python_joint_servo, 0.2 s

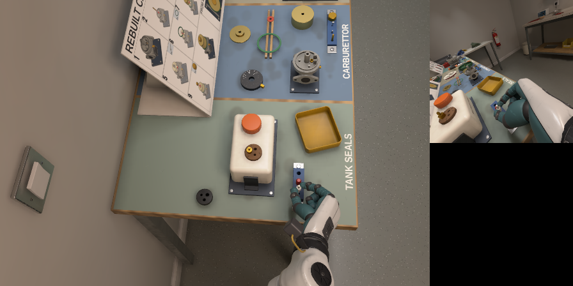R joints 27 9 102 -50 -91 122, 529 -436 915, 73 -41 -56, -49 -87 0, 0, tips 16 36 124, 16 58 126, 7 44 68, -10 41 60, -22 40 55. Torso joints 242. Base. Camera 433 -139 1815, 31 -30 -90, -84 -52 -12
arm.servo_j([0.480, 0.155, 1.782, -0.867, -1.590, 2.136])
arm.gripper.move(0.000)
arm.move_thumb(0.016, 0.036, 0.124)
arm.move_index(0.016, 0.058, 0.126)
arm.move_middle(0.007, 0.044, 0.068)
arm.move_ring(-0.010, 0.041, 0.060)
arm.move_little(-0.022, 0.040, 0.055)
torso.move(0.242)
base.move(0.000, 0.000, 0.000)

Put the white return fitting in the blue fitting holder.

arm.servo_j([0.462, 0.153, 1.773, -0.877, -1.568, 2.158])
arm.move_thumb(0.016, 0.040, 0.124)
arm.move_index(0.016, 0.053, 0.124)
